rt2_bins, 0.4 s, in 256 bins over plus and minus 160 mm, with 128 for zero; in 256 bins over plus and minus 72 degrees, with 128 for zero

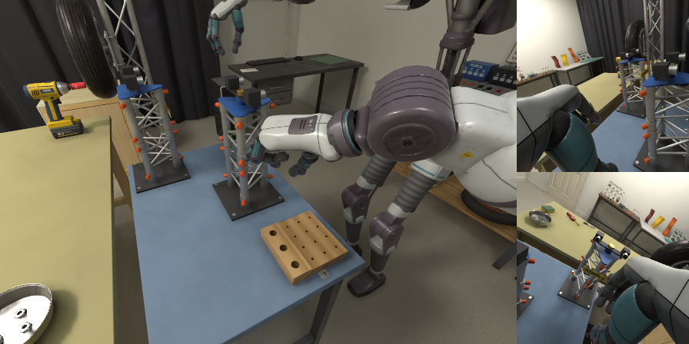R 561 -380 1134, 0 0 -100, 100 0 0, 28, tips 21 34 153, 34 83 154, 9 82 155. L 624 173 1010, -2 -45 -89, -82 51 -25, 46, tips 21 -19 153, 22 -118 156, 8 -54 93. Base. Camera 797 528 1283, -29 -75 -60, -93 36 -1

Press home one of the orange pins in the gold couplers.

0 128 128 128 128 128 128 196 128 128 128 128 128 128 128 128 128 140 101 106 121 131 129 158 128 127 128 128 128 128 128 128 128 128 128 128
